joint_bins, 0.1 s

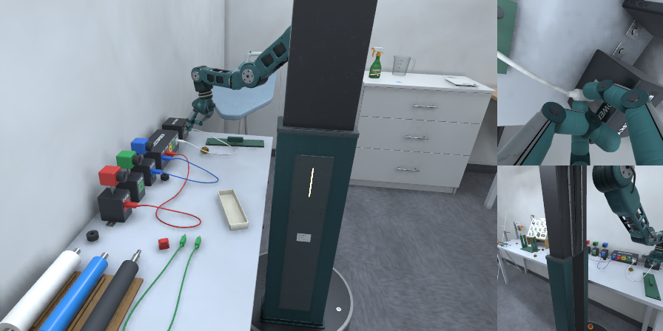R joints -63 40 49 -2 -103 -27, 296 494 53, -6 46 -89, 5 89 46, 19, tips 0 29 106, 11 6 151, -11 6 151. Torso joints 730. Base. Camera -1116 119 596, 89 7 -45, 10 -99 4

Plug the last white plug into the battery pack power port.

131 134 115 133 132 124 8 128 128 128 128 128 128 128 128 128 128 128 128 128
